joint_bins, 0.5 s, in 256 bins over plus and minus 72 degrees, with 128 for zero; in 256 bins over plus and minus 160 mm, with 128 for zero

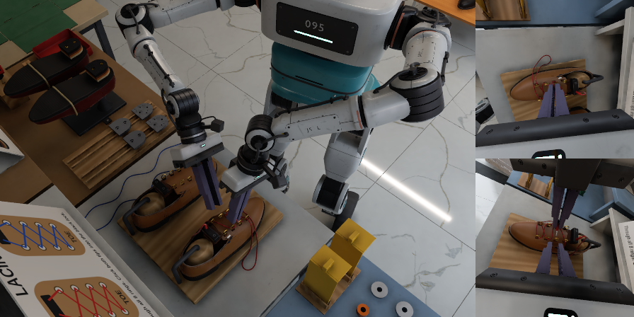R joints 81 47 -92 107 70 -43 -15, 553 -75 122, 44 50 -75, 90 -26 36, 15. L joints 109 9 -118 83 95 -56 147, 568 -8 134, 34 -12 -93, 90 -26 36, 4. Torso joints 359. Base. Camera 967 264 1071, -48 -30 -82, -47 88 -4

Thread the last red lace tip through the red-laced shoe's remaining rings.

124 126 128 122 128 135 123 30 128 116 124 121 124 120 136 1 128 128 128 128
